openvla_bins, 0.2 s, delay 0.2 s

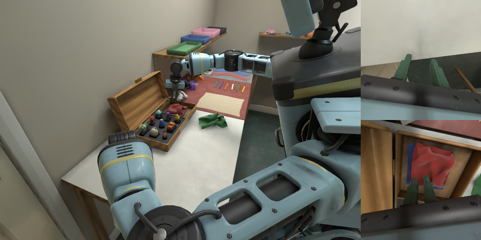R -40 -129 1108, -8 83 56, 100 6 7, 12. L -157 241 587, -3 84 54, 73 39 -57, 40. Base. Camera 1374, 3 -84 -55

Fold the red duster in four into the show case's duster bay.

127 137 130 125 151 137 28 128 128 128 128 128 128 92 128 128 128
